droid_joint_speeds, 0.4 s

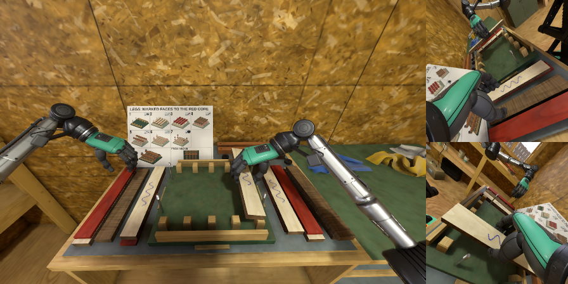R joints 47 36 -27 99 93 -90 -49, 468 -106 523, 0 20 -98, -2 98 20, 42, tips 15 17 124, 22 73 125, 5 74 125, -13 74 122, -28 70 109. L joints 62 52 -34 72 101 -100 -72, 515 327 529, 0 -5 -100, -4 100 -5, 52, tips 15 -13 124, 21 -80 125, 4 -81 125, -12 -81 122, -27 -83 109. Torso joints 273. Base. Head 0 26. Camera 136 1 870, 85 0 -52, 0 -100 0

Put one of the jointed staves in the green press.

[-0.08, -0.03, -0.04, -0.05, -0.06, 0.08, -0.10, 0.72, 0.000, 0.000, 0.000, 0.000, 0.000, 0.000, 0.000, 0.000, 0.000, 0.000, 0.000, 0.000, 0.000, 0.000, 0.000, -0.17, -0.05, -0.12, -0.17, -0.03, 0.19, -0.28, 0.45, 0.000, 0.000, 0.000, 0.000, 0.000, 0.000, 0.000, 0.000, 0.000, 0.000, 0.000, 0.000, 0.000, 0.000, 0.000, 0.003, 0.000, 0.000, 0.000, 0.00, 0.00]
